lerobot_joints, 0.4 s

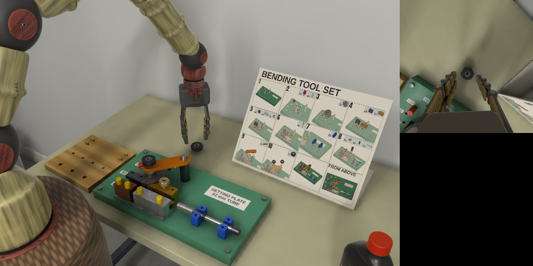R joints -14 30 33 78 0 39 -43, 636 151 66, -1 -1 -100, 84 -54 -1, 53. Torso joints 274. Base. Camera -3 -655 754, 53 65 -55, 76 -65 -3
{"j1.pos": -14.0, "j2.pos": 29.9, "j3.pos": 33.0, "j4.pos": 78.3, "j5.pos": -0.1, "j6.pos": 39.2, "j7.pos": -43.3, "grip.pos": 40, "t1.pos": 274.3, "forward.pos": 0.0, "left.pos": 0.0, "turn_left.pos": 0.0}

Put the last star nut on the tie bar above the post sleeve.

{"j1.pos": -13.9, "j2.pos": 30.5, "j3.pos": 33.3, "j4.pos": 77.9, "j5.pos": 0.1, "j6.pos": 38.1, "j7.pos": -45.1, "grip.pos": 40, "t1.pos": 274.4, "forward.pos": 0.1, "left.pos": 0.0, "turn_left.pos": 0.0}
